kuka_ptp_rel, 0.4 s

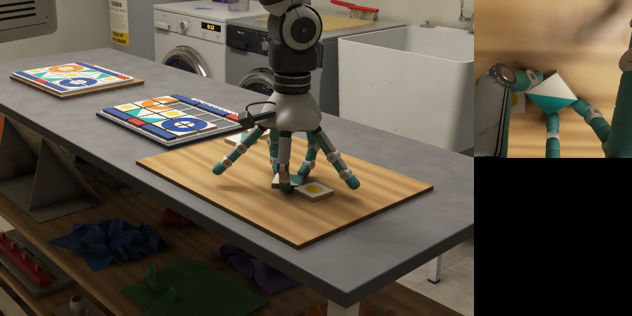R joints 41 55 103 0 22 -60, 439 -330 24, 0 0 -100, 95 32 0, 52, tips 0 -33 147, 113 -37 129, 20 28 147, -20 27 147, -111 -36 131. Torso joints 868. Base. Camera -452 -782 436, 79 49 -36, 53 -85 1

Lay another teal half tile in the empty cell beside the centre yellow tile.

PTP_REL {A1 0.09, A2 -0.03, A3 0.01, A4 -0.03, A5 0.04, A6 -0.06}
GRIP(36.1)
SET_thumb({thumb_x 0.0, thumb_y 2.7, thumb_z -1.7})
SET_index({index_x -5.4, index_y 2.4, index_z 5.5})
SET_middle({middle_x -1.0, middle_y -2.0, middle_z -0.7})
SET_ring({ring_x 0.9, ring_y -1.4, ring_z -0.6})
SET_little({little_x 4.3, little_y 1.7, little_z 4.3})
